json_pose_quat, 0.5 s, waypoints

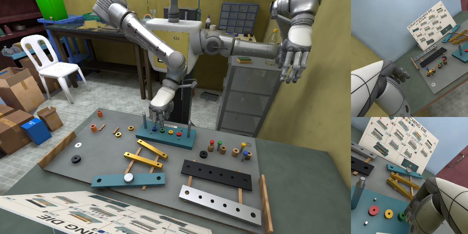R 608 117 68, 8 -3 -100, 94 -34 9, 0, tips 23 48 87, 18 53 135, 7 47 80, -11 44 71. L 429 520 275, 0 0 -100, -100 0 0, 104, tips 9 10 133, 25 -112 135, 7 -113 135, -11 -113 131. Base. Camera 1085 298 517, -75 -20 -63, -27 96 2
{"right": {"position": [0.608, 0.117, 0.068], "rotation": [0.035, 0.817, 0.575, 0.027], "gripper": 0.000, "thumb": [0.023, 0.048, 0.087], "index": [0.018, 0.053, 0.135], "middle": [0.007, 0.047, 0.080], "ring": [-0.011, 0.044, 0.071]}, "left": {"position": [0.429, 0.520, 0.275], "rotation": [0.001, 0.707, -0.707, 0.000], "gripper": 0.104, "thumb": [0.009, 0.010, 0.133], "index": [0.025, -0.112, 0.135], "middle": [0.007, -0.113, 0.135], "ring": [-0.011, -0.113, 0.131]}, "base": [0.000, 0.000, 0.000]}

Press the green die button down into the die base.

{"right": {"position": [0.608, 0.114, 0.050], "rotation": [0.036, 0.817, 0.575, 0.025], "thumb": [0.022, 0.047, 0.087], "index": [0.018, 0.052, 0.135]}, "left": {"position": [0.429, 0.521, 0.275], "rotation": [0.002, 0.707, -0.707, 0.000]}}
